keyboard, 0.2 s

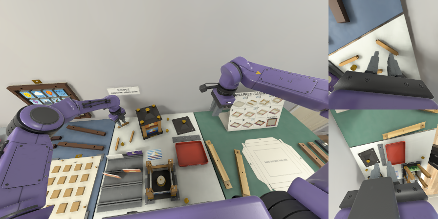R 242 398 350, 0 100 0, 9 0 -100, 22. L -304 645 457, 0 100 0, 52 0 85, 27. Base. Camera 701, 0 74 67, 100 0 0

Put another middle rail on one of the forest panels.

L> d4 r1 w6 q18
